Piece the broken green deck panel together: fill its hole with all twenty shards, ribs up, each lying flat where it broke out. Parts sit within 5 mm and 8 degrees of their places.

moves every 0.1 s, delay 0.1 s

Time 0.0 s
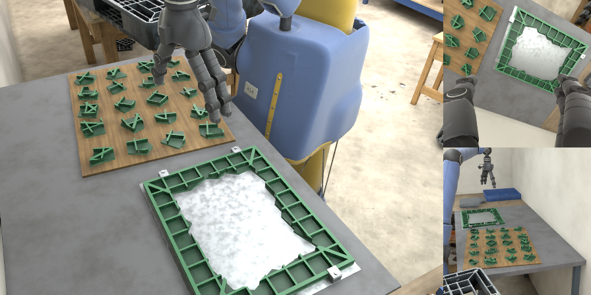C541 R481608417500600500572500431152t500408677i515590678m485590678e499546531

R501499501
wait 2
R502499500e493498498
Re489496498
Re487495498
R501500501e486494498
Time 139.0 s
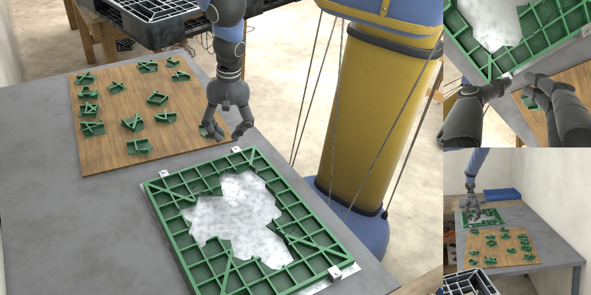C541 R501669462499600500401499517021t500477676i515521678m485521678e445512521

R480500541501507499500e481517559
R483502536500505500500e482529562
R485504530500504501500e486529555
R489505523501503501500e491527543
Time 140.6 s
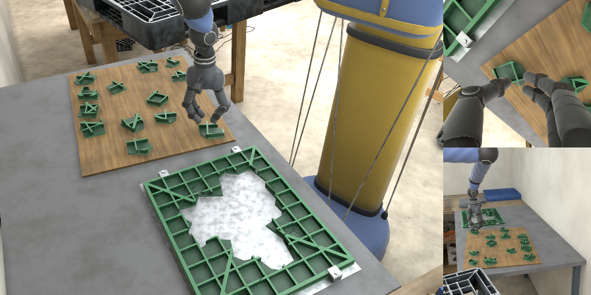C541 R488675488500600500405500531022t500477677i515522678m485521678e434534563

R501503500
R501507500500500501500
R501509500
R502510500
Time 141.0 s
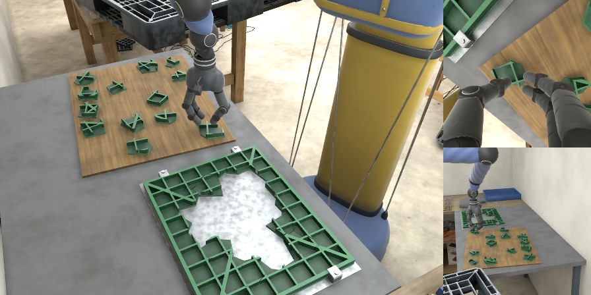C541 R487677488500600501405500531022t500477677i515522678m485521678e434535562

R502509500
R502506500
R502503500
R501502500
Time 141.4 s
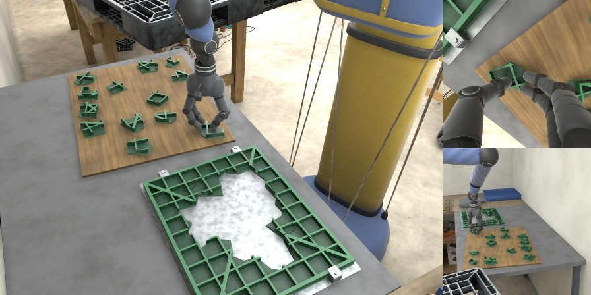C541 R488681488500600501405499530022t500477677i515522678m485521678e434538561

hold
hold
hold
Rt500505500i500495500m500494500
hold
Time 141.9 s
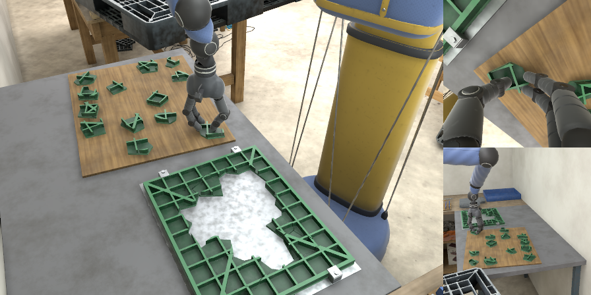C541 R487682488500600500405499530021t500478677i515522678m485521678e434539561

R502500500t500506500i500495500m500494500
Rt500505500i500495500m500494500
Rt500505500i500495500m500498500
Rt500505500i500495500m500499499
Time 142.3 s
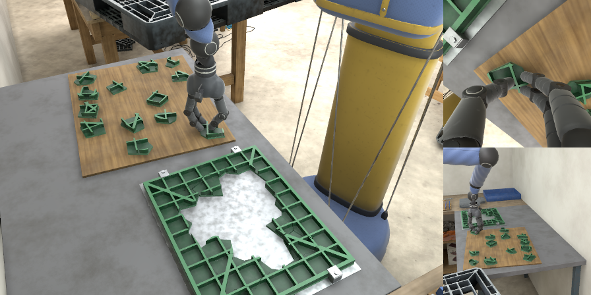C541 R487681488499600501405499530010t500484677i515515678m485516679e434539561

Rt500500499i500494500
Ri500494500
Rt500502499i500499499
Rt500506499i500499499m500496499
Rt500510497i500497498m500494498
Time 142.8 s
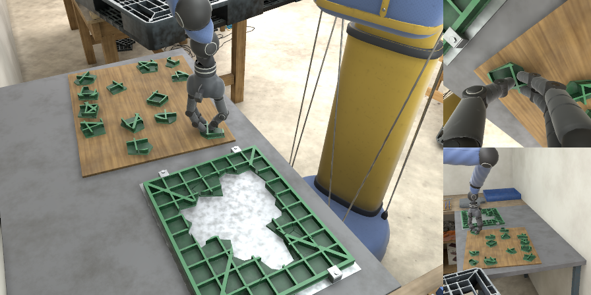C541 R488682488500600500405499530006t500484676i515509678m485517678e434539561

Rt500510497i500495498m500492498
Ri500496498m500491497
hold
R501498500
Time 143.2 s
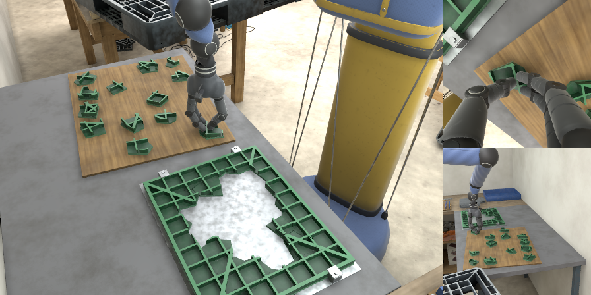C541 R488682488500600501405499530002t500488676i515507677m485517678e434539561

R501497500
R501494500
R502490500
R502488500
R502486500
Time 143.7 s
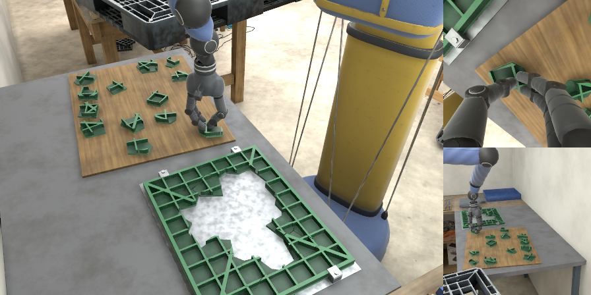C541 R487680488499600501405499531002t500488676i515507677m485517678e434538562

R501486500
R501487500
R501491500
R502495500
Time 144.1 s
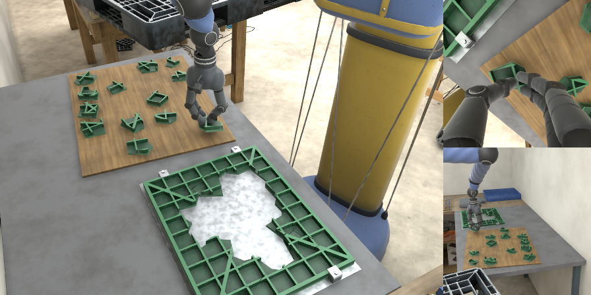C541 R487674488499600500405499530002t500488676i515507677m485517678e434535563

R502498500
hold
hold
R501493496500501500500
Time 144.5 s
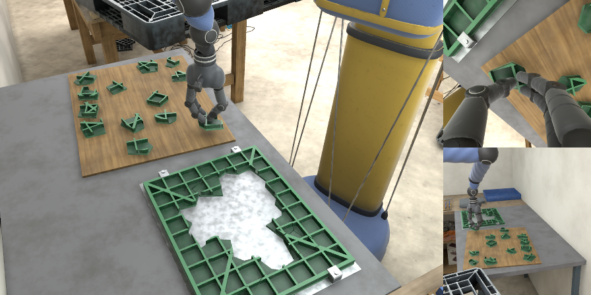C541 R488673488500600500405499531002t500488676i515507677m485517678e434534563

R501487491500503500500e500492495
R502487481500505500500e501492485
R503490470500507500500e501495475
R502494459500511500500
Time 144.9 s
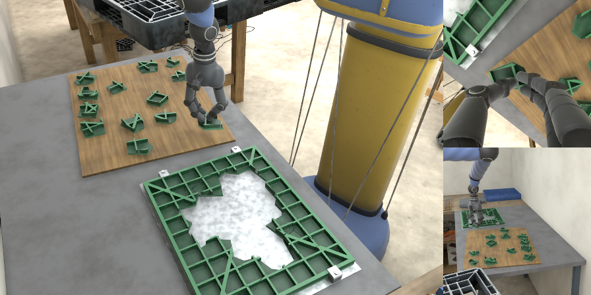C541 R488669482500600500407500536002t500488676i515507677m485517678e434531559

R502497452500515500500
R502499451500517500500
R502497448500519500500
R502498448500521500500e510505459
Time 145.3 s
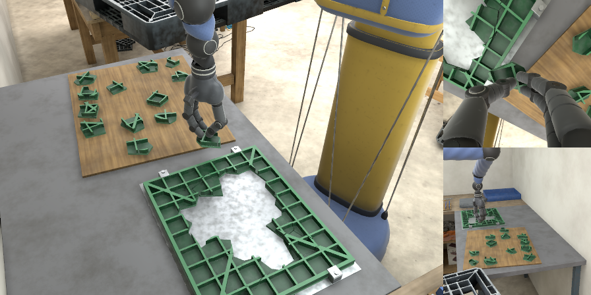C541 R488669461500600501418500557002t500488676i515507677m485517678e437532542

R502498448499522501500
R503498448499522501500
R503498447499521500500
R502499448499521500500
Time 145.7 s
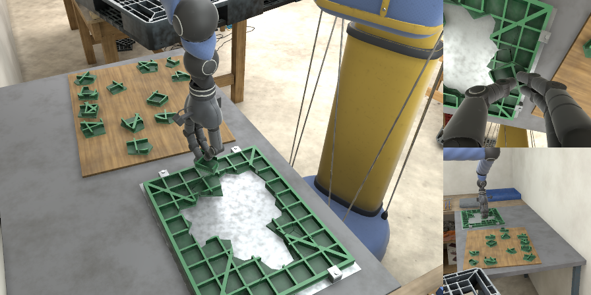C541 R488668437501600501441499581002t500488676i515507677m485517678e442535524

R502498449499521501500
R503499450500519501500
R502499452500516500500
R502501457499514500500e518507470
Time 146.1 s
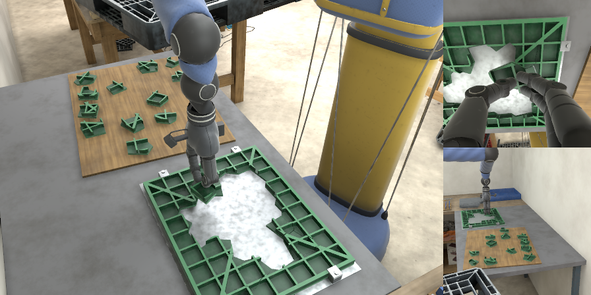C541 R488669414501600502468499595002t500488676i515507677m485517678e450539507

R501504464499511501500
R502507472499507501500
R502510479499505501500
R501511489499504501500
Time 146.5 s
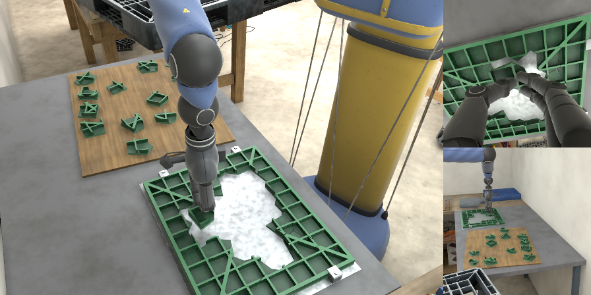C541 R488672399501600501483499599002t500488676i515507677m485517678e458542494

R501510496
R501507499
R501504500
R502502500
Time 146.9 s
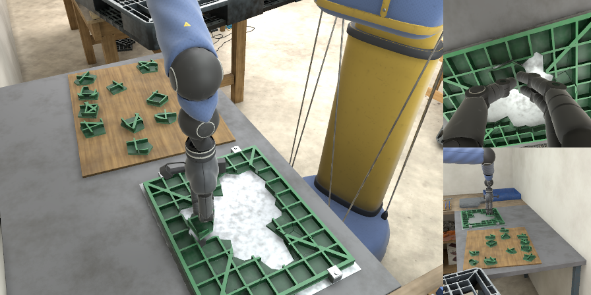C541 R488676397501600501486500599002t500488676i515507677m485517678e460546491

hold
R501499500
R501499500
hold
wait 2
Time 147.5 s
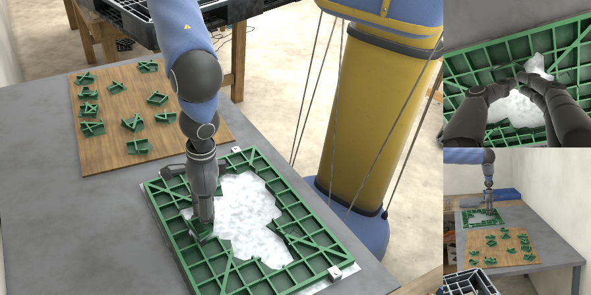C541 R488677397501600500486500599002t500488676i515507677m485517678e460547491

R502499500500501499500
R502501500501501499500
R502502500
R502502500
R502504500
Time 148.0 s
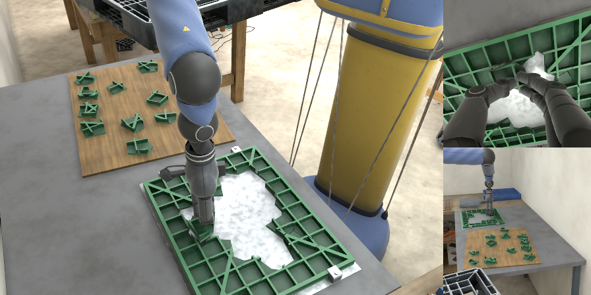C541 R488678397502600501487499599002t500488676i515507677m485517678e460547490

R502505500
R501506500
R501506501
R502505501
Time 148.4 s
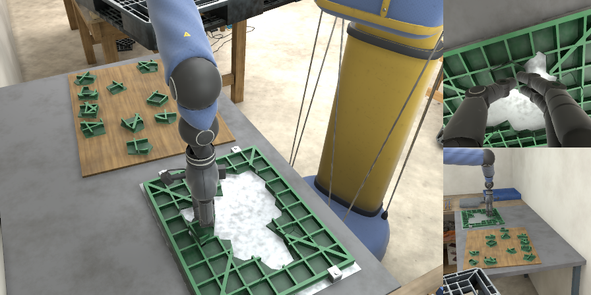C541 R488680396502600501487499599002t500488676i515507677m485517678e461549490

R501504500
R501503499
R501501499
R501499498
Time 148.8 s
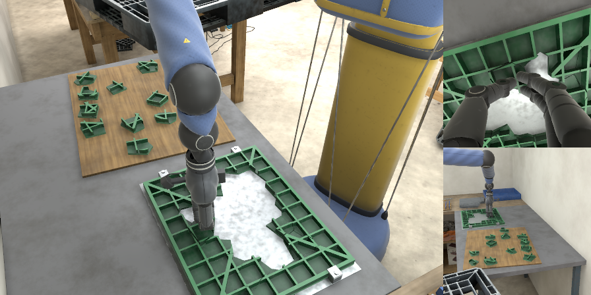C541 R488683396502600501487499599002t500488676i515507677m485517678e461551490

R500499498t500507497i500496498m500490496
R501499499
hold
hold
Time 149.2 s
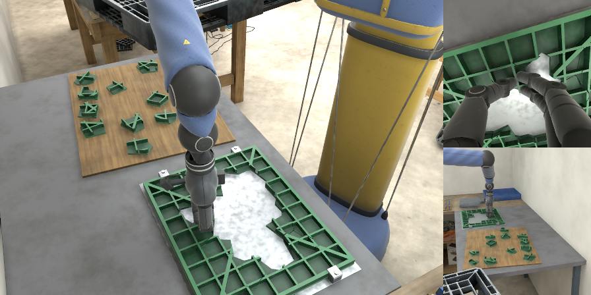C541 R488683396502600501487499599002t500488676i515507676m485517678e462551489

R501499500t500503499i500498500m500495499
Rt500501500i500500501m500500501
Rt500498500i500502500m500502500
Rt500497500i500503500m500503500
Rt500496499i500504499m500504499
Rt500491500i500510500m500508499
Rt500490501i500510501m500508500
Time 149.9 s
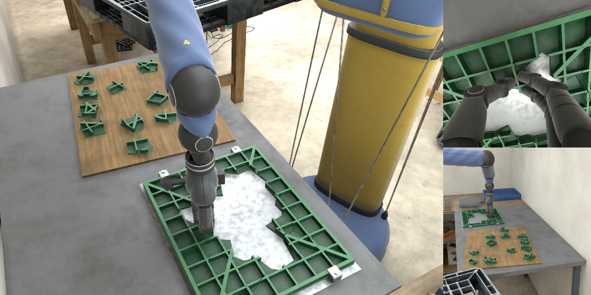C541 R488683396502600501487499599007t500486676i515510677m485519678e462551489

Rt500490500m500505500
Rt500493500i500505501m500499500
Rt500495500m500495500
Rt500500501
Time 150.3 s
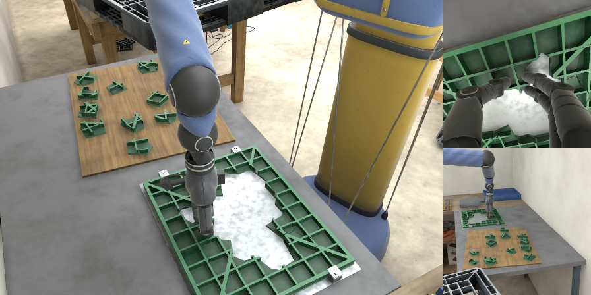C541 R488683396502600501487499599025t500475676i515520678m485526678e462551489

R501497500t500502500i500499500m500499500
R501495500t500506499i500496499m500498499
R502493500t500510497i500494498m500495498
R502490500
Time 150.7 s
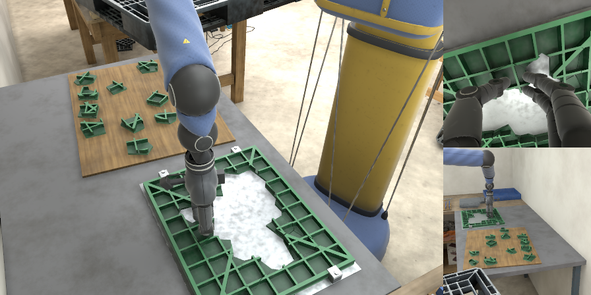C541 R488682396502600501487499599022t500476676i515520678m485522678e462550489

R501487501t500498501i500504501m500500501
R501487501
R502489500
R502492499t500498501
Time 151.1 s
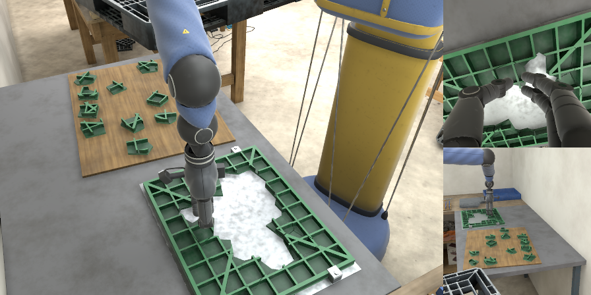C541 R488678396502600501487499599018t500479676i515519677m485520678e461548490

R501495500m500501500
R501497500
hold
hold
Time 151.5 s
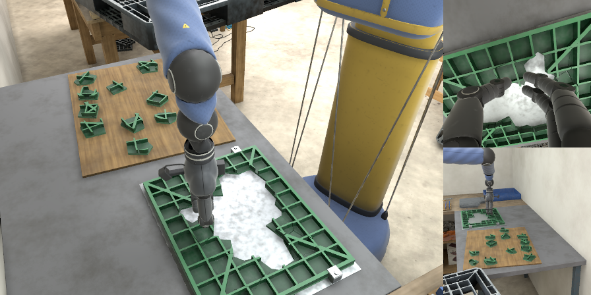C541 R488676396502600501487499599021t500477677i515521678m485521678e460546490

hold
R501492503500501500500t500491500i500509500m500509500
R500485508500503500500t500483500i500517500m500517500
R498484519500505500500t500484500i500516500m500516500
R496487530500507500500
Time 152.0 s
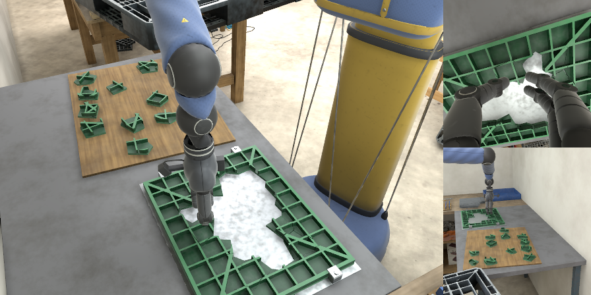C541 R488673397502600501489499599035t500470677i515528678m485528678e459545492

R494491540500510500500
R492495548500513500500
R492498552500514499500e477502544
R492499552501515499500e479502546
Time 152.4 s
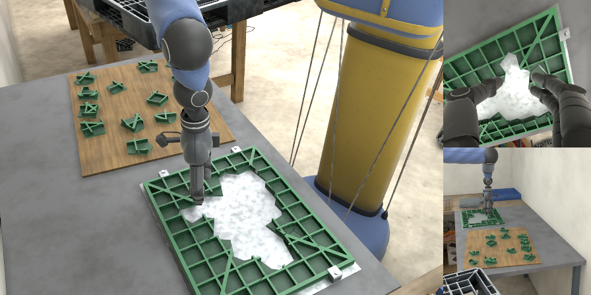C541 R485669414501600500504500600056t500460677i515538678m485538678e449544508

R492499551501517500500e481504547
R492499552501518500500e483503547
R492499553501519500500
R491499553501519500500
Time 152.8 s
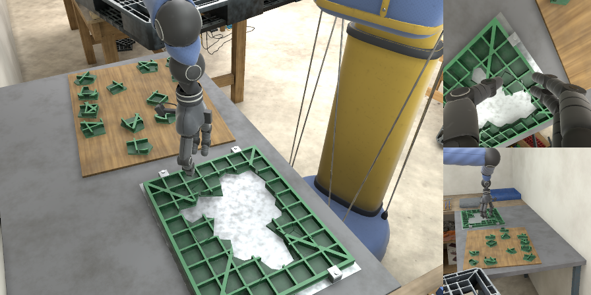C541 R481669437501600499529500596056t500460677i515538678m485538678e440544530

R491499553501520500500
R491498552501521500500
R492499552501521499500
R492500552500522500500e495500555
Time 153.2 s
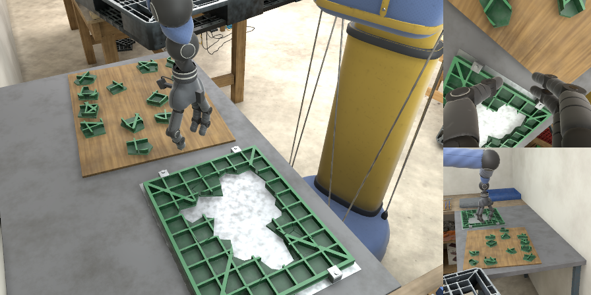C541 R476669461501600499558500582056t500460677i515538678m485538678e435545553

R492499552500522500500
R492498553501523500500
R492499552501523500500
R491499552501523500500
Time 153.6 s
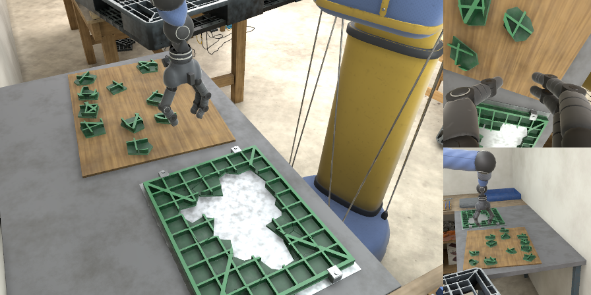C541 R472669485501600499582500557056t500460677i515538678m485538678e434545579

R491499553501523500500e508497557
R492499552501522500500e510496558
R492499552501522500500e513497559
R491499553501522500500e516495560
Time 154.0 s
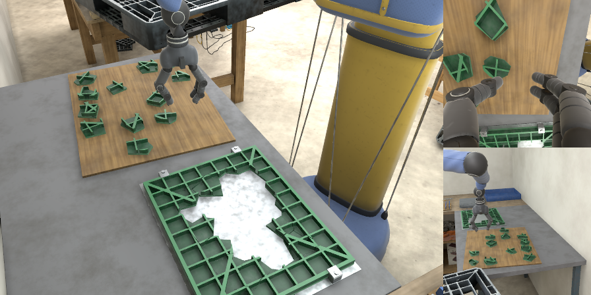C541 R468669508500600499597500525056t500460677i515538678m485538678e437544604

R491498552500522500500
R492499552500522500500
R492499552501521500500
R491499553501520500500
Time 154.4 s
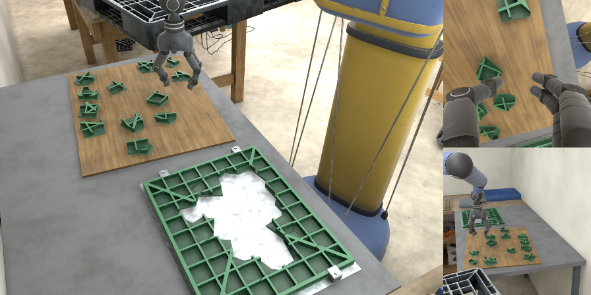C541 R464669532500600499600500491056t500460677i515538678m485538678e446542630

R491499552501519500500
R492499552501519500500
R492498552500518500500
R491498552500517500500
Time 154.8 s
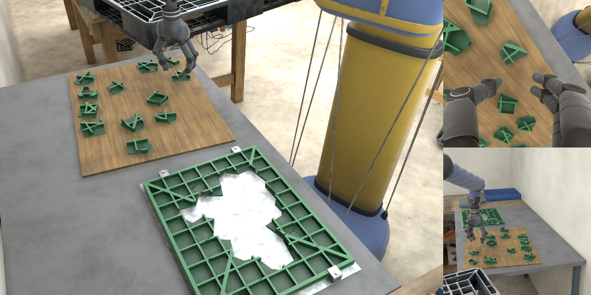C541 R460669556500600500592500461056t500460677i515538678m485538678e459540654

R492499551501515500500
R492499548501513500500e536493538
R492500544500511501500
R494501537500509501500
